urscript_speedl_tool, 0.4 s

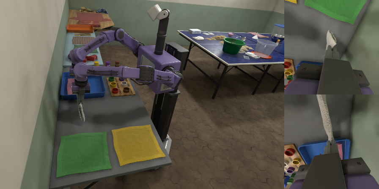R -365 672 1026, -9 99 -4, -92 -10 -37, 4. L -291 672 841, -10 99 -4, -92 -10 -37, 5. Base. Camera 1632, 6 57 82, 99 -11 0

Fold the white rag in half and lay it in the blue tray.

speedl(in_tool([-0.110, 0.065, -0.062, -0.38, 0.06, -0.30]), a=5) # right
rq_move(255) # right
speedl(in_tool([-0.114, 0.001, -0.070, -0.37, 0.06, -0.31]), a=5) # left
rq_move(245) # left
set_base([0.000, 0.000, 0.000])
